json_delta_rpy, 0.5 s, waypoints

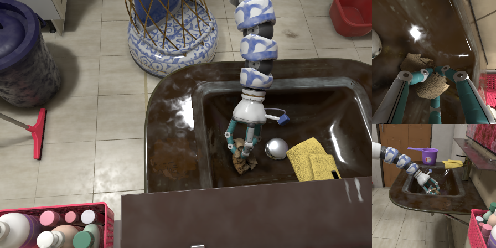R 791 -620 766, 44 -65 -62, -54 -74 40, 10, tips 0 -10 145, 11 4 146, -13 11 145. Camera 786 -920 1489, -21 33 -92, 76 65 6

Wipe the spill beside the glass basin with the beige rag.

{"arm": {"position": {"x": 2.6, "y": -0.8, "z": -23.3}, "rotation": {"roll": 0.4, "pitch": -0.1, "yaw": 0.2}, "grip": 0.00, "thumb": {"thumb_x": 0.0, "thumb_y": 13.0, "thumb_z": -7.0}, "index": {"index_x": -20.0, "index_y": -10.0, "index_z": -13.0}, "middle": {"middle_x": 15.0, "middle_y": -13.0, "middle_z": -10.0}}}
